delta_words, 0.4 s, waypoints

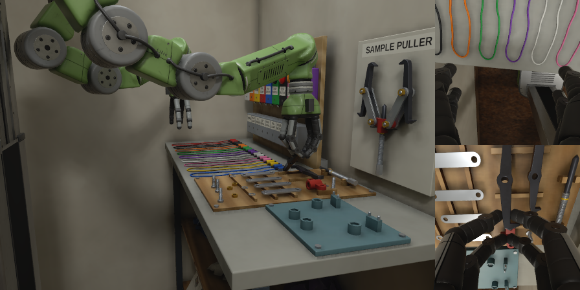R 215 176 835, 3 100 -9, 97 -1 24, 7, tips 18 -12 147, 18 10 147, -18 5 146, -18 -8 146. L -137 140 1200, 0 100 0, 31 0 -95, 126, tips 18 74 147, 18 -74 147, -18 -74 147, -18 74 147. Base. Camera 259, 0 18 98, 100 1 0

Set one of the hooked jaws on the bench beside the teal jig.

R left 28 up 61 near 39 tipnear 6 tipright 1 close 7t500509496i500487494m500490495r500510496 L right 0 B500500500
